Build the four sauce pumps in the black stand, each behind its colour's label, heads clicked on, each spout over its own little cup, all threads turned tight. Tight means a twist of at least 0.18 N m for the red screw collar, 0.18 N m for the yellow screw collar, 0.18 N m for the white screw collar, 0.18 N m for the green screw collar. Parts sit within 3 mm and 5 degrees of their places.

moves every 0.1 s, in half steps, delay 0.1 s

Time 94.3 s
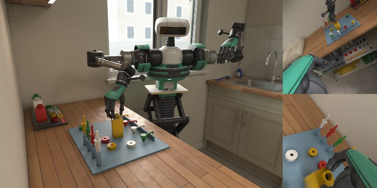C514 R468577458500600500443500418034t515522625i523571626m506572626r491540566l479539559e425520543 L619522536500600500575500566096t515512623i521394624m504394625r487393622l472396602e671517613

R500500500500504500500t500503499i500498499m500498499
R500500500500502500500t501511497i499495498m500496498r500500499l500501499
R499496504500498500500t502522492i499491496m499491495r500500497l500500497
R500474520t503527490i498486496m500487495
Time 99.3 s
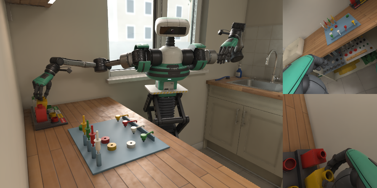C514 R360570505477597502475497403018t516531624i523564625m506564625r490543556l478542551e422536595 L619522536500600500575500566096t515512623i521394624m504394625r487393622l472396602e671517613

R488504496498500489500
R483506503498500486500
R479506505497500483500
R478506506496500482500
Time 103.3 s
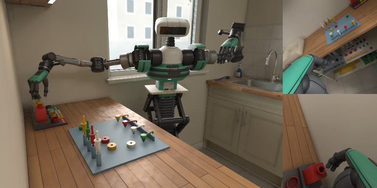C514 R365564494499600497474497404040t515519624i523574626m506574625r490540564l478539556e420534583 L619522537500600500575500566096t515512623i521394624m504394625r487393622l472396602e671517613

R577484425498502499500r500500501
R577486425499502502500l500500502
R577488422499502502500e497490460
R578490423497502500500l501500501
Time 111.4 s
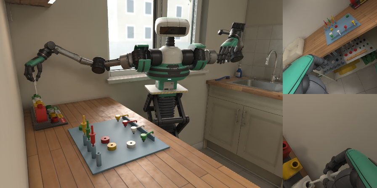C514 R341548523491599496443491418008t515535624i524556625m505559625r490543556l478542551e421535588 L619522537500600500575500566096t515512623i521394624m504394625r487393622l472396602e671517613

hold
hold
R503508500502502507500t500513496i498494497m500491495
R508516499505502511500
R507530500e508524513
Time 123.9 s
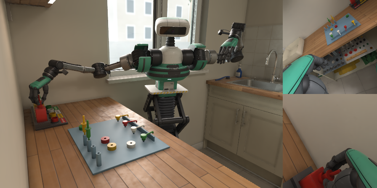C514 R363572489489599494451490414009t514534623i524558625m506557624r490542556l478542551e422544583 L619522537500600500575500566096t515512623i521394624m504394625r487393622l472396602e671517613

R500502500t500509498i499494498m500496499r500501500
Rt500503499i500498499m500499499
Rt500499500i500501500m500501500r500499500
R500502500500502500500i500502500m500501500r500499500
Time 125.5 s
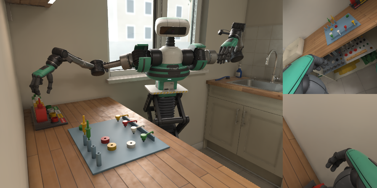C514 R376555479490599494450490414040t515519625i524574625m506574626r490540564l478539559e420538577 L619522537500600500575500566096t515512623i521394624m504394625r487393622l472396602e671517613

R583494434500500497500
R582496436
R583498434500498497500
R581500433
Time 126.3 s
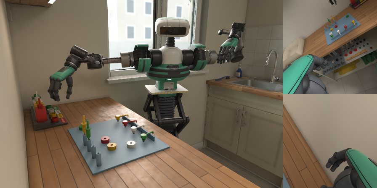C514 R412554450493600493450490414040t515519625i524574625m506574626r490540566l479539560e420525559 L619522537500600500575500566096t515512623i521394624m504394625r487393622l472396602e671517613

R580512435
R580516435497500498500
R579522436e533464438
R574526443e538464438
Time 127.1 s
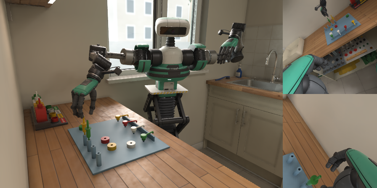C514 R443564426495600493450491414040t515519625i524574625m506574626r490540566l479539560e432512533 L619522536499600500575500566096t515512623i521394624m504394625r487393622l472396602e671517613

R499500502
R499496502
hold
hold
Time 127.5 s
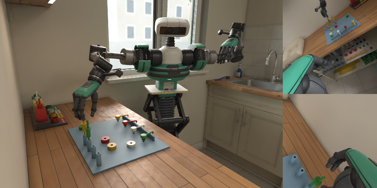C514 R443565426495600492450491414040t515519625i524574625m506574626r490540566l479539560e432512533 L619522537500600500575500566096t515512623i521394624m504394625r487393622l472396602e671517613

hold
R500498500
hold
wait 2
R500518500
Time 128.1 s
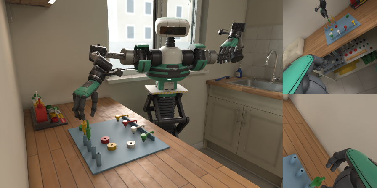C514 R443565426495600492450491414040t515519625i524574625m506574626r490540566l479539560e432512533 L619522537500600500575500566096t515512623i521394624m504394625r487393622l472396602e671517613

R502538501500502500500
R502550501
R500552500
R499546502
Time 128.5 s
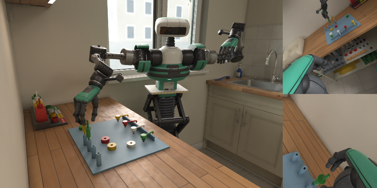C514 R444572426495600492450491414040t515519625i524574625m506574626r490540566l479539560e433514532 L619522537500600500575500566096t515512623i521394624m504394625r487393622l472396602e671517613

R499534502
R500518500
hold
hold
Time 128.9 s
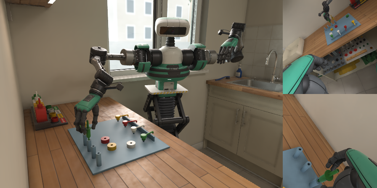C514 R443579426495600492450491414040t515519625i524574625m506574626r490540566l479539560e433516531 L619522536500600500575500566096t515512623i521394624m504394625r487393622l472396602e671517613

hold
R500500500500498500500t500507500i500495501m500494500
Rt500512500i500490501m500488500
R499500502500500500500t500513500i500488500m500487500
R499498502500504500500t500512500i500487500m500489500
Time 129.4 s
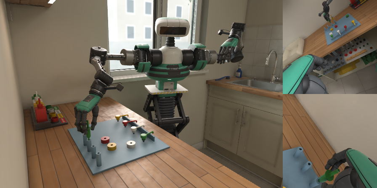C514 R444580426495600492450491414024t515528625i524567626m506566626r490540566l479539560e433516531 L619522536500600500575500566096t515512623i521394624m504394625r487393622l472396602e671517613

R500498500500502500500t501505499i499496499m500498499
R501494498500498500500t501509497i499495498m500496498r500501498l501501498
R500466500t502515494i498493497m500494496r500500497
R497436500m500493497r500500497l501500497
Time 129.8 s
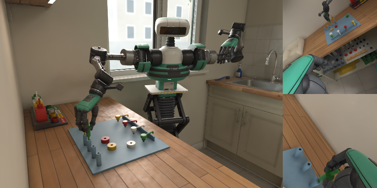C514 R443579426495600492450491414011t515534624i524561625m506560625r490541565l479539559e433516531 L619522536500600500575500566096t515512623i521394624m504394625r487393622l472396602e671517613

R482418497i499492498m500493497r500500497l500500497
R464414496500502500500r500500497
R441422506500506500500r500500497l500500498
R425436522503508500500t501513496r500500497l500501498
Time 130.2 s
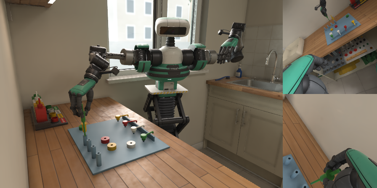C514 R438561425495600492449491414009t515535623i524559625m506559625r490540561l479540555e432513533 L619522537499600500575500566096t515512623i521394624m504394625r487393622l472396602e671517613

R417448539502508501500
R416454550502508501500r500501497l500501498
R420460558502508501500
R424464563502510501500
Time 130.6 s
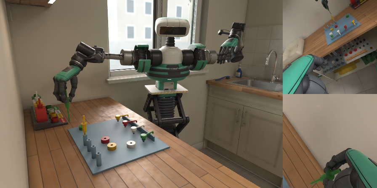C514 R420550434495600493444491418009t515535624i524559625m506559625r490541558l479541553e427515541 L619522536499600500575500566096t515512623i521394624m504394625r487393622l472396602e671517613

R425468569502510501500r499501499l500501498
R425472572502510501500
R429476574502510501500
R429476574502510501500r500502499
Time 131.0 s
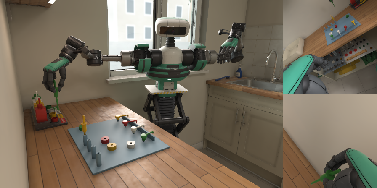C514 R404543449493600494438491422009t515535624i524559625m506559625r490542556l478542551e422520552 L619522536499600500575500566096t515512623i521394624m504394625r487393622l472396602e671517613

R429478577503510500500
R431482578503512500500e495532541
R432484579502512501500e497538535
R432484579502510501500e498532536
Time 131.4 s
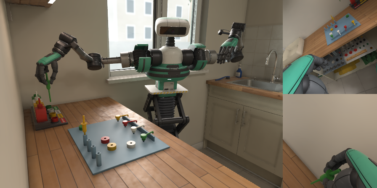C514 R388539466493600495432492427009t515535624i524559625m506559625r490543556l478542551e419526562 L619522537499600500575500566096t515512623i521394624m504394625r487393622l472396602e671517613

R431486581502510501500e500528534
R433488582502512501500
R434490580502512501500
R434490580502510501500
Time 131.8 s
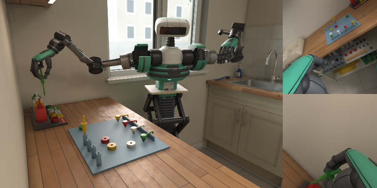C514 R373536483492600496426491433009t515535624i524559625m506559625r490543556l478542551e419533570 L619522537500600500575500566096t515512623i521394624m504394625r487393622l472396602e671517613

R434494583502510501500
R435496586502510501500e503518522
R436498584503510502500e504516518
R437500583502510501500e503510520
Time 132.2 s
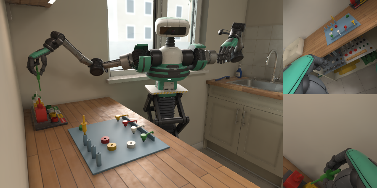C514 R359535501491600497422491439009t515535624i524559625m506559625r490543556l478542551e420537575 L619522537499600500575500566096t515512623i521394624m504394625r487393622l472396602e671517613

R437502586500510503500e501508518
R436506587500510503500
R437510586502510501500
R439516584502510501500
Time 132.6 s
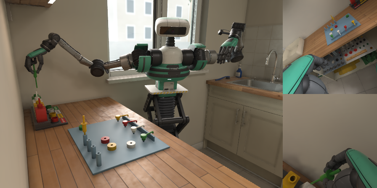C514 R345536520490599498417491444009t515535624i524559625m506559625r490543556l478542551e420539579 L619522537499600500575500566096t515512623i521394624m504394625r487393622l472396602e671517613

R441524581500510503500
R447532575500508503500
R460542558e507516515
R476546537502502501500e507520510
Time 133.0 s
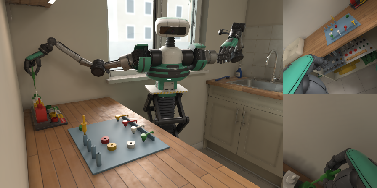C514 R332541537489599499414490450009t515535624i524559625m506559625r490543556l478542551e421539584 L619522537499600500575500566096t515512623i521394624m504394625r487393622l472396602e671517613

R489530515
hold
R500500500
hold
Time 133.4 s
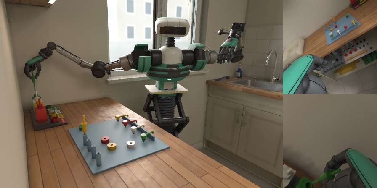C514 R330547540489599500414490450009t515535624i524559625m506559625r490543556l478542551e422542585 L619522536500600500575500566096t515512623i521394624m504394625r487393622l472396602e671517613

hold
hold
R503508500497502500500
R506518502
R505532504
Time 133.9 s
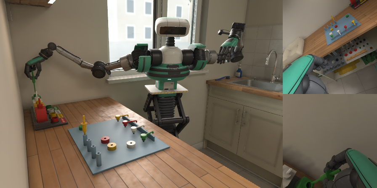C514 R330548540489599499414490451009t515535624i524559625m506559625r490543556l478542551e422542585 L619522536500600500575500566096t515512623i521394624m504394625r487393622l472396602e671517613

R502542501t500512496i498493497m499494498
R500552500
R500558500
R500556500
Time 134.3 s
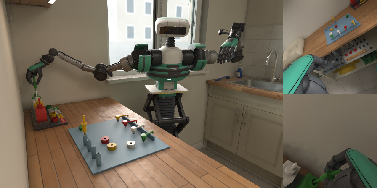C514 R331558540489599499414490451009t514535624i524559625m506559625r490543556l478542551e424547588 L619522537500600500575500566096t515512623i521394624m504394625r487393622l472396602e671517613

R500546500
R500536500
R500530500
R500528500
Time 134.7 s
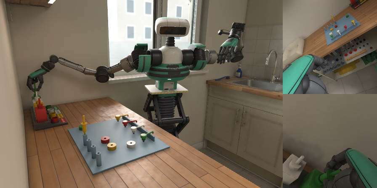C514 R331568540489599499414490451009t514535624i524559625m506559625r490543556l478542551e426551590 L619522537500600500575500566096t515512623i521394624m504394625r487393622l472396602e671517613

R500524500e505514496
R500514500
hold
hold
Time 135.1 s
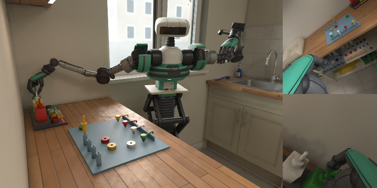C514 R331572540489599499414490451009t514535624i524559625m506559625r490543556l478542551e427554589 L619522537500600500575500566096t515512623i521394624m504394625r487393622l472396602e671517613

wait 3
R499502502
hold
hold
R500502500500498500500t501509497i499495498m500495498
Rt500503499i500498499m500498499
R500502500500500500500t500499500i500501500m500501500
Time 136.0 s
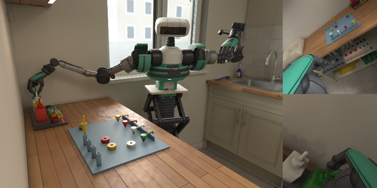C514 R331572540489599499414489450009t514535624i524559625m506559625r490543556l478542551e427554590 L619522537499600500575500566096t515512623i521394624m504394625r487393622l472396602e671517613

R500502500500502500500t500499500i500501500
Rt500498500i500502500m500502500
R500500500500498500500t500498500i500502500m500503500
R500500500500500500500t500494500i500506500m500507500r500499501l500499501
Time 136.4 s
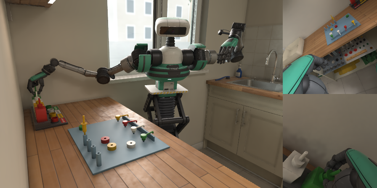C514 R331572540488599499414489451013t514533624i524561625m506561625r490543556l478542551e427554590 L619522537499600500575500566096t515512623i521394624m504394625r487393622l472396602e671517613

R500494500t501486500i500512500m500514500r500499502
R498464499t501488501i500510501m500514501r500498506l500499504
R502434494t501493501m501507501r500499504l501499504
R524428470500498500500m501501500r500498506l501499506
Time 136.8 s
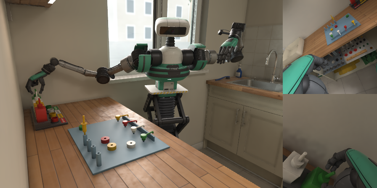C514 R330569540488599499414489451036t515522624i524571625m506574625r490542558l478541552e427553590 L619522537500600500575500566096t515512623i521394624m504394625r487393622l472396602e671517613

R547440445500496500500i500501500m500498500r500499505
R563458427501494498500l500499504
R569474419500494497500m500499500r500500502l500500502e501506486
R571484416500494497500e501510481
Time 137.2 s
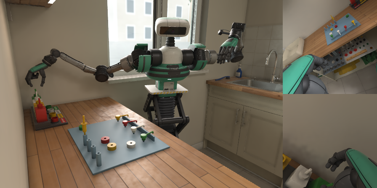C514 R339556530488599499415489449039t515520625i524574625m506574625r490540565l479539558e425550588 L619522537500600500575500566096t515512623i521394624m504394625r487393622l472396602e671517613

R574488415500492497500
R576492417500492497500
R576494417498490499500
R574496415498490499500e495496476
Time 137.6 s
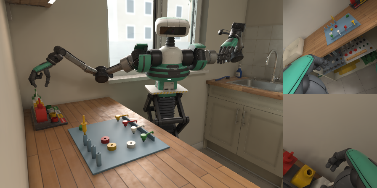C514 R355554512490599498417490444039t515520625i524574625m506574625r490540566l478539559e425551585 L619522536500600500575500566096t515512623i521394624m504394625r487393622l472396602e671517613

R573498417500492497500e494494471
R573498417500492497500e492488470
R576500417498490499500e491484471
R577500418497490498500e491480469
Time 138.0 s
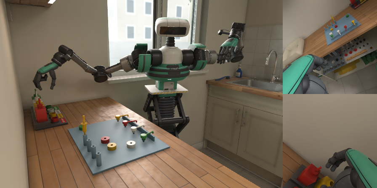C514 R372553494490599497421491439039t515520625i524574625m506574625r490540566l478539559e424549580 L619522537500600500575500566096t515512623i521394624m504394625r487393622l472396602e671517613

R576502419498490499500e490476466
R576502419498490499500e491472461
R576506419500492497500
R575506421498492499500
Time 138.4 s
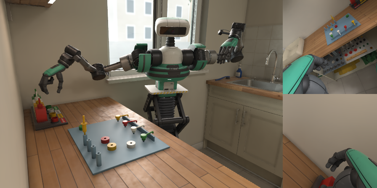C514 R389554477491600496426491434039t515520625i524574625m506574625r490540566l478539559e422544572 L619522537500600500575500566096t515512623i521394624m504394625r487393622l472396602e671517613

R577508422498490499500
R579508422498490499500
R579508422497492498500
R580510425497492498500
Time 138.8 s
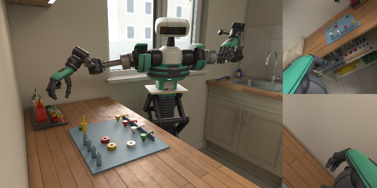C514 R406556459492600495430491429039t515520625i524574625m506574625r490540566l478539559e420533562 L619522537500600500575500566096t515512623i521394624m504394625r487393622l472396602e671517613

R581514426498492499500
R584520430498492499500
R583524437498494499500e525458439 Le502500501
R573528457498496499500
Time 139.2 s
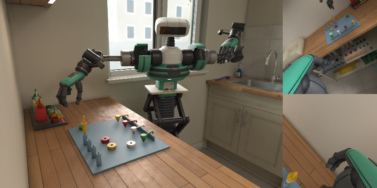C514 R424559444493600494434491425039t515520625i524574625m506574625r490540566l478539559e423519549 L619522537500600500575500566096t515512623i521394624m504394625r487393622l472396602e671517613

R559532476
R531516491497498500500
hold
R499500502
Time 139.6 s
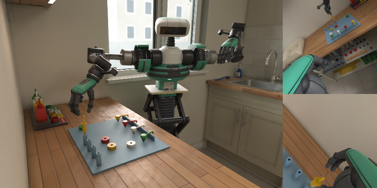C514 R436565437494600494436491424039t515520625i524574625m506574625r490540566l478539559e427515541 L619522536500600500575500566096t515512623i521394624m504394625r487393622l472396602e671517613

hold
R500502500
R500518500
R502534501500500497500
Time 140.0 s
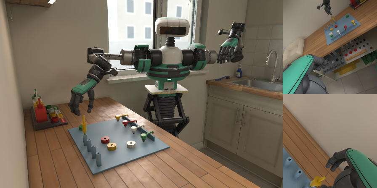C514 R436565437494600493436491424039t515520625i524574625m506574625r490540566l478539559e427516541 L619522537500600500575500566096t515512623i521394624m504394625r487393622l472396602e671517613

R502546501
R500552500
R500546500
R500532500
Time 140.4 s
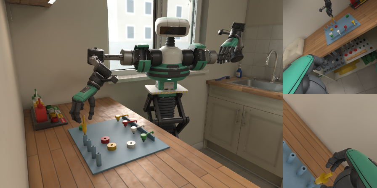C514 R436575437495600493436491424039t515520625i524574625m506574625r490540566l478539559e427517540 L619522537500600500575500566096t515512623i521394624m504394625r487393622l472396602e671517613

R500516500
hold
R499500502
hold
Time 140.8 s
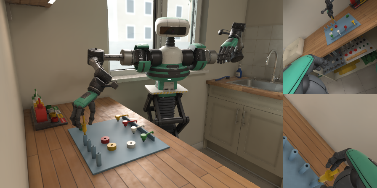C514 R436579437495600493436491424039t515520625i524574625m506574625r490540566l478539559e427518540 L619522536500600500575500566096t515512623i521394624m504394625r487393622l472396602e671517613

Rt500504500i500497500m500497500
R500500500499498502500t500509500i500491500m500491500
Rt500513500i500488500m500488500
R500498500500500500500t500512500i500487500m500488500
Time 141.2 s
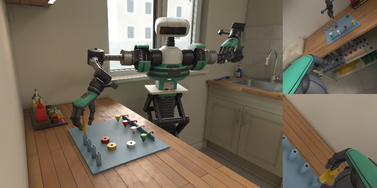C514 R436579437495600493436491424032t515524625i524570626m506570626r490540566l478539559e427518540 L619522536500600500575500566096t515512623i521394624m504394625r487393622l472396602e671517613

R500498500500502500500t500503499i499498499m500498499
Rt500508497i499496498m500496498r500500499l501500499
R500494500500498500500t501513495i499495498m500495497r500500497l501500497
R500468500t501514495i499493498m499493497
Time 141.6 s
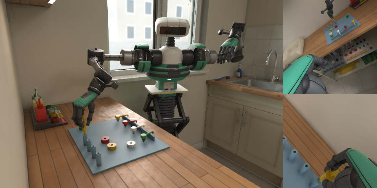C514 R436579437494600492436491424013t515533624i523561625m506562625r490540566l479539559e427518540 L619522536500600500575500566096t515512623i521394624m504394625r487393622l472396602e671517613

R499436502500500500500t501512496r500500497l501500497
R492416511r500500497l500500498
R481412523l500500498
R459426542r500500497l500500498
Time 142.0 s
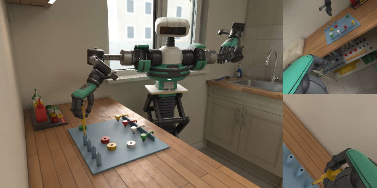C514 R435568438494600492436490424009t515536623i523560624m506561624r490540562l479540556e426517542 L619522536500600500575500566096t515512623i521394624m504394625r487393622l472396602e671517613

R442444562503502500500
R432460572r500501497l500501498
R430466572502500501500
R427470573
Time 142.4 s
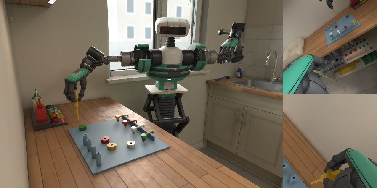C514 R424554450494600493436491424009t515536623i523559624m505561624r490540559l479540553e421522555 L619522536499600500575500566096t515512623i521394624m504394625r487393622l472396602e671517613

R427474573503500502500r499501499l500501498e494544560
R429478574
R428480571
R425482572502500501500t500511497r500501499
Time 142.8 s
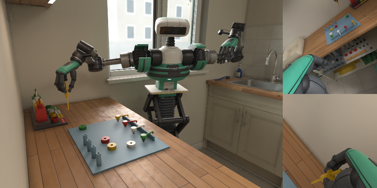C514 R408548466493600493436491424009t515536623i523559624m505561624r490541557l478541551e419532568 L619522537499600500575500566096t515512623i521394624m504394625r487393622l472396602e671517613

R424482573
R424484573503500502500e507530538
R424486571
R420488568
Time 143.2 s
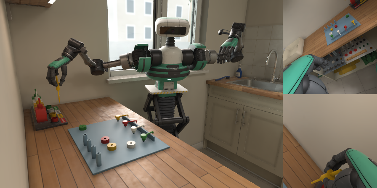C514 R392545482492600494436491423009t515536623i523559624m505561624r490542556l478541551e420538578 L619522537499600500575500566096t515512623i521394624m504394625r487393622l472396602e671517613

R419492567502502501500
R419494567e505514516
R417498563500500503500
R414504556
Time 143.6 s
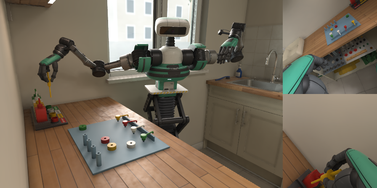C514 R374543496492600495436491424009t515536623i523559624m505561624r490542556l478541551e421541584 L619522537500600500575500566096t515512623i521394624m504394625r487393622l472396602e671517613

R415510549503500502500
R426518530
R443522510
R469516502
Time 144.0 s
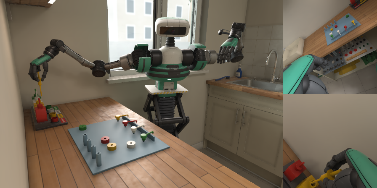C514 R356545506491600496436491423009t515536623i523559624m505561624r490542556l478541551e421540584 L619522537500600500575500566096t515512623i521394624m504394625r487393622l472396602e671517613

hold
hold
hold
hold
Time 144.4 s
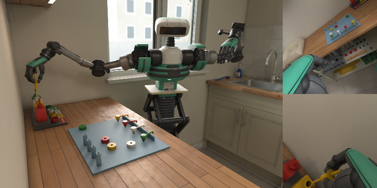C514 R352547507491599496436491424009t515536623i523559624m505561624r490542556l478541551e421540583 L619522536500600500575500566096t515512623i521394624m504394625r487393622l472396602e671517613

hold
R501510496
R505522494500500503500
R504532495e505518504
